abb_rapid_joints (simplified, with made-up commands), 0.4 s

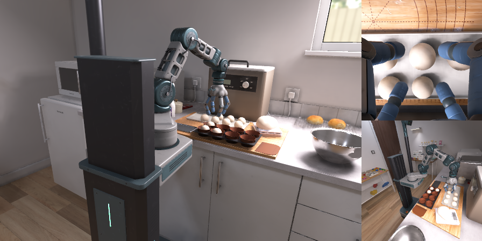R joints -34 55 25 97 0 58 -62, 575 -53 933, 0 0 -100, 75 66 0, 68, tips 0 -43 157, 43 0 158, 0 44 157, -43 0 158. Torso joints 581. Base. Camera -632 -446 1281, 85 43 -31, 46 -89 2
MoveAbsJ [-33.7,54.7,24.6,97.5,0.1,58.0,-62.1], v10, fine, tool0;
g_MoveTo 68.0;
Set_thumb [0.0,-43.3,157.2];
Set_index [42.8,0.0,157.5];
Set_middle [0.0,43.7,157.1];
Set_ring [-42.9,0.0,157.6];
Set_torso [581.4];
Set_base [0.0,0.0,0.0];

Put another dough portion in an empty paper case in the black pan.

MoveAbsJ [-33.8,54.9,27.1,99.2,0.0,53.8,-62.1], v80, fine, tool0;
g_MoveTo 54.5;
Set_thumb [0.0,-36.0,157.2];
Set_index [34.1,0.0,157.5];
Set_middle [0.0,36.7,157.1];
Set_ring [-34.2,0.0,157.6];
